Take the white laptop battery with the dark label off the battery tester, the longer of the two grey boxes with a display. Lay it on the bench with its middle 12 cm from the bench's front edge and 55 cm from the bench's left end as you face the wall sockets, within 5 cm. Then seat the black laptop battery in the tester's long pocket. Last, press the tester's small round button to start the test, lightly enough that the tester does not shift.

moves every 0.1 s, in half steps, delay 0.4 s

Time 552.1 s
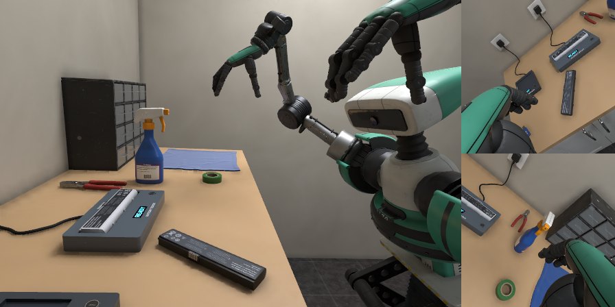C512 R503499448500600500400500495096t515488623i521606624m504606625r487607622l472604602e557514497 L548497341500600500600500505096t515512623i521394624m504394625r487393622l472396602e601513295

hold
Lm500502500
Li498500500m500519499r500511501l500502501
Li496500500m500544485r500542494l502524507
Li495500500m501555462r502564467l506554496
Lm502542456r503552448l507562468
Li498500500m502518468r502524456l504538454
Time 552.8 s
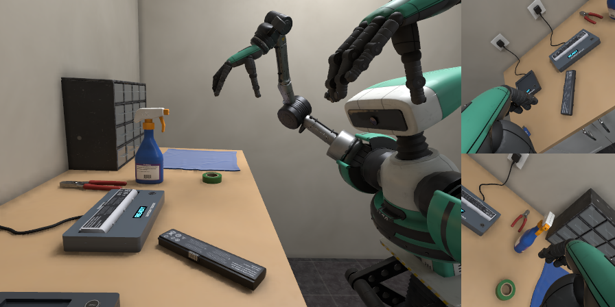C512 R503499448500600500400500495096t515488623i521606624m504606625r487607622l472604602e557514497 L548497341500600500600500505096t515512623i521394624m504395625r487393622l472396602e601513295

Ll502512463
Lm501501494r500500495l500500484
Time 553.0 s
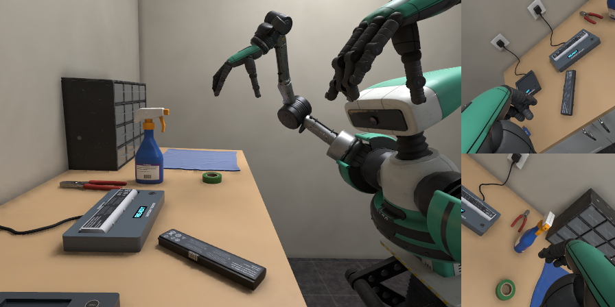C512 R503499448500600500400500495096t515488623i521606624m504606625r487607622l472604602e557514497 L548497341500600500600500505092t515512623i519394624m504415623r487409622l472402605e601513295

Li500501500m500500496r500499495l501500494
R495504492t500506501i500494501m500494500r500494500l500496502 L490504501t500494501i500506501
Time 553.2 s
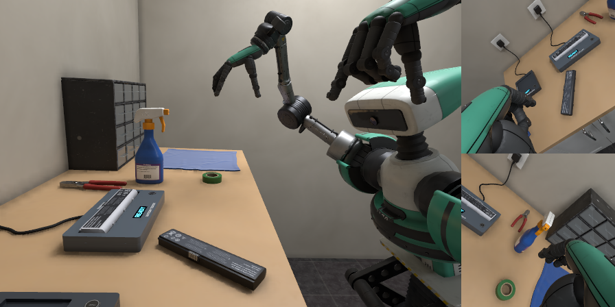C512 R503499448500600500400500495096t515488623i521606624m504606625r487607622l472604602e557514497 L548497341500600500600500505072t515512623i516396624m505455585r490460581l478459587e601513295

R484512480t500511501i500489501m500488500r500488500l500491504e502496497 L472510503t500489501i500509501m500500498e480508502
R470524465500498500500t500511501i500488501m500488500r500488500e504488493 L449520506500502500500t500488501i500509501r500500499
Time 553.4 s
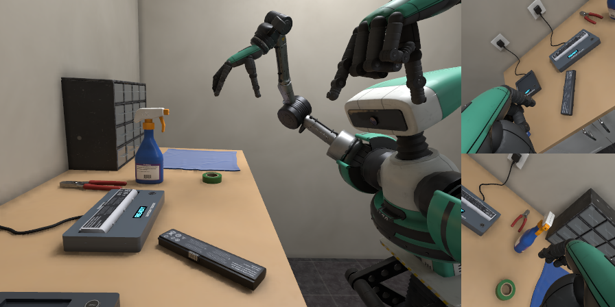C512 R503499448500600500400500495096t515488623i521606624m504606625r487607622l472604602e557514497 L548497341500600500600500505072t515512623i516395624m506456578r490460571l478461563e601513295

R459532453497496501500t500506500i500495500m500495500r500495500e504488490 L432528507503504499500t500494500i500507500
R449542442497494501500t500504500i500496500m500496500r500496500l501497502e496492481 L416534509t500498500i500502500
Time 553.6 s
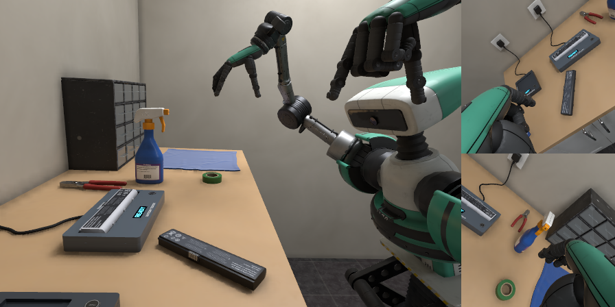C512 R503499448500600500400500495096t515488623i521605624m504606625r487607622l472604602e557514497 L548497341500600500600500505071t515512623i516396624m506456575r490460568l479462560e601513295

R443546433496494502500t500509501i500496500e484502469 L404538510502504501500t500492501i500509501m500500499r500500499
R438550430496494502500t500502500i500498500e476510459 L396540510502506501500t499498500i499502500m499500500r500500499
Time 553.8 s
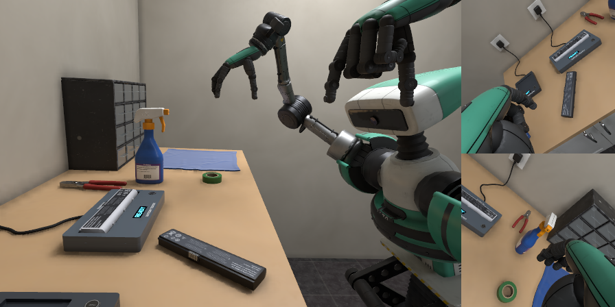C512 R501501445500600500400500495086t515496624i521597626m504598625r488598622l472598605e557513497 L544498341500600500600500505060t515504624i516403625m506456574r490459566l479461559e599513296

R436556429494494501500t500507500i500497500m500498500 L395542509502506501500t500499500r500501500
R434558432494494501500t500497500i500501500m500499500 L394540511503506502500m500500501r500500501
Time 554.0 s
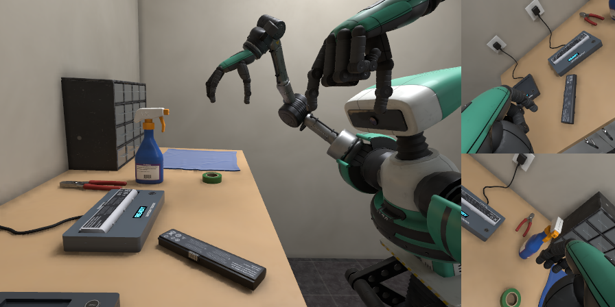C512 R498503442500600500400500494080t515499624i521593626m504594625r488595622l472596606e557512496 L539500342500600501600500504054t515500624i516406625m506456574r490460566l479461559e596514296

R433562438496492502500 L395540512503506502500
R430566446496492502500t500496500 L395542512503506502500
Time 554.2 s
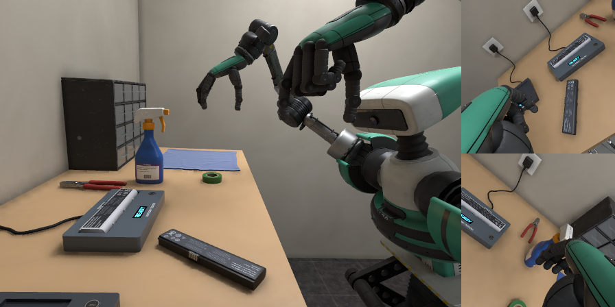C512 R490509434500600498400500491072t515504625i521591626m504592625r488592622l472594607e556511493 L527505343500600501600500502048t515497625i516410626m506456574r490460566l479461559e593514297

R430570453496492502500 L395542512503506502500
R428574464493494503500 L395544512503506502500r500500499e452504534
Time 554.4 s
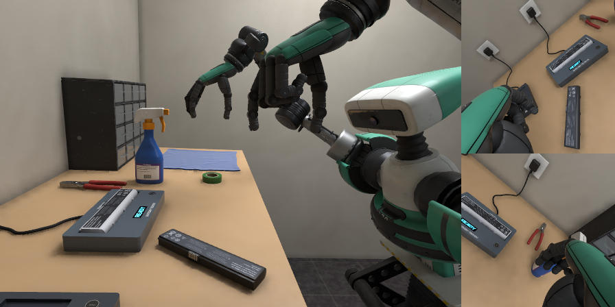C512 R485513429500600497401500490071t515505625i521590626m504592625r488592622l473594608e553513488 L519508344501600502600499500049t515497625i515410625m506456574r490460566l479461559e588515299

R428578476493494503500 L396544510503506502500e452504538
R434576484496494502500 L399548509503506502500e450508542
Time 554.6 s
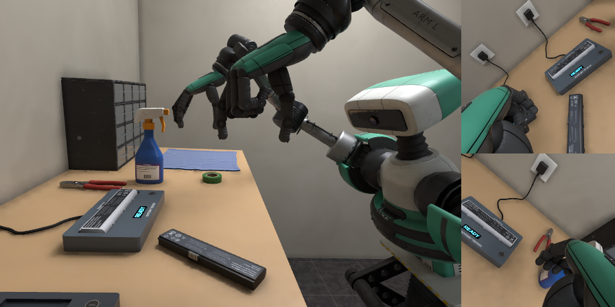C512 R479520422500600496401499487073t515503625i521591626m504591625r488592622l473594608e550516483 L508512345501600503600499498050t515498625i515409625m506456574r490460567l479461559e583516301

R441570489497494501500 L401554511503506502500
R449560491 L405562508503504502500
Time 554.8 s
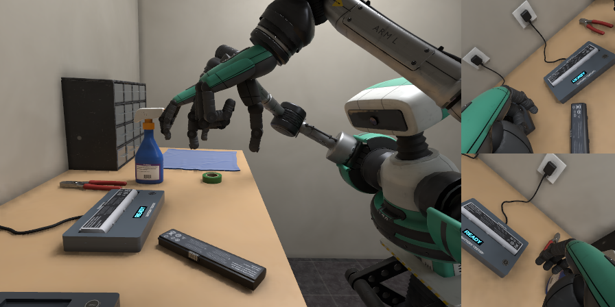C512 R470528416500600495401499484074t515502625i521591626m504591625r488592622l473594608e548519478 L495517347501600505600499495050t515498624i515409625m506456575r490460567l479461559e578517305

R457550494498498503500 L412568508502504501500
R467538496498498503500 L423570506502504501500
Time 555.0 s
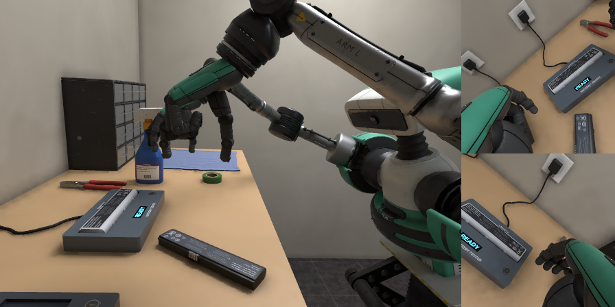C512 R464534415499600493402498482074t515502625i521591626m504591625r488592622l473594608e546522475 L487521347501600505600499494050t515498624i515409625m506456575r490460566l479461559e573517309

R475530498 L436568504501504503500
R485518498 L448562503501504503500
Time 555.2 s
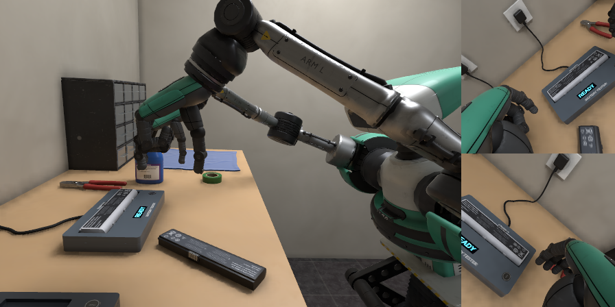C512 R458541414499600492402498480074t515502625i521591626m504591625r488592622l473594608e544526471 L477526348501600506600499492050t515498624i515409625m506456575r490460566l479461559e568519314

L458552502
R500500500 L466540502502502501500
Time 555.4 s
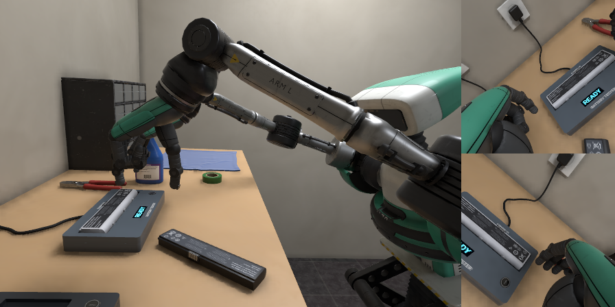C512 R453547413499600492402497480074t515502625i521591626m504591625r488592622l473594608e543528468 L468533349502600507600499490050t515498624i515409625m506456575r490460566l479461559e563521319

L475530503
L485520502
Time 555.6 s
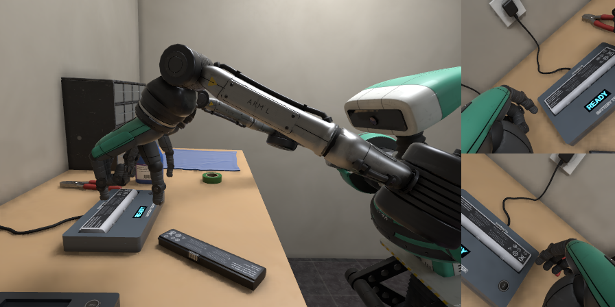C512 R450551413499600491402497479074t515502625i521591626m504591625r488592622l473594608e543530466 L460542350502600508599499488050t515498624i515409625m506456575r490460566l479461559e559524323

hold
hold
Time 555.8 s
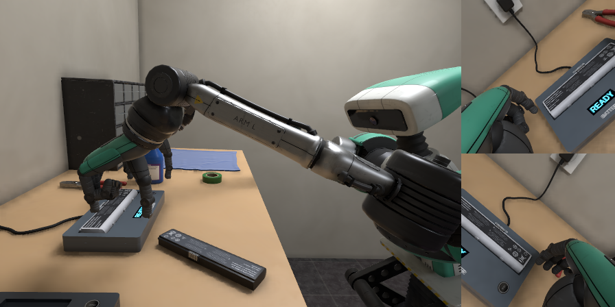C512 R450551412498600491402497479074t515502625i521591626m504591625r488592622l473594608e543530465 L455547350502600508599499487050t515498624i515409625m506456575r490460566l479461559e556527326

hold
hold
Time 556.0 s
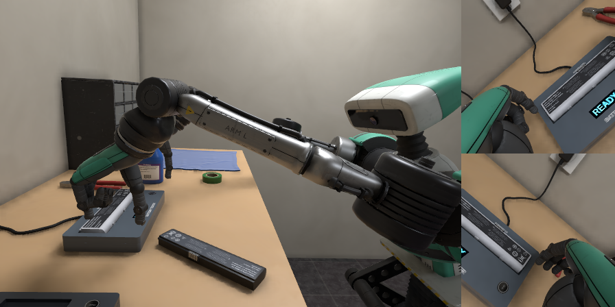C512 R450551413498600491402496479074t515502625i521591626m504591625r488592622l473594608e543530465 L453550350502600508599499487050t515498624i515409625m506456575r490460566l479461559e555528328

hold
hold
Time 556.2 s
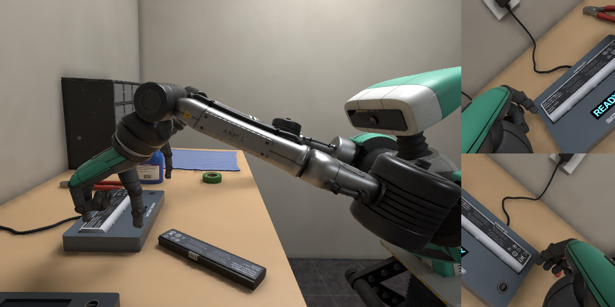C512 R450551413498600491402497479074t515502625i521591626m504591625r488592622l473594608e543530465 L453551350502600508599499487050t515498624i515409625m506456575r490460566l479461559e554529329

L502496501
hold
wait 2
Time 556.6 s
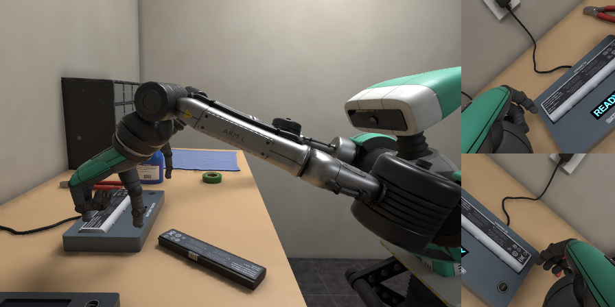C512 R450551413498600491402497479074t515502625i521591626m504591625r488592622l473594608e543530465 L453551350502600508599500487050t515498624i515409625m506456575r490460566l479461559e554529329

R501512498 L504512500
R502526497500498500500 L507524500502498501500e510506473
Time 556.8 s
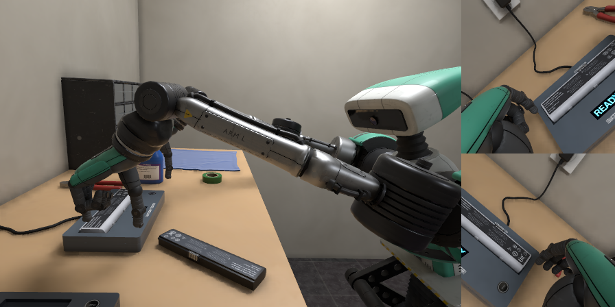C512 R450551413498600491402497479074t515502625i521591626m504591625r488592622l473594608e543530465 L453551350502600508599500487050t515498624i515409625m506456575r490460566l479461559e554529329

R502534497 L506530499
R500526496 L503524499500498500500
R500516496 L502516504
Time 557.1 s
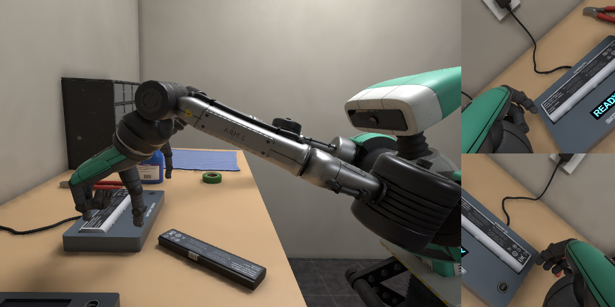C512 R450551413498600491402496479074t515502625i521591626m504591625r488592622l473594608e543530465 L453550350502600508599500487050t515498624i515409625m506456575r490460566l479461559e554529329

R502508494 L502508508
R503500488 L501500513
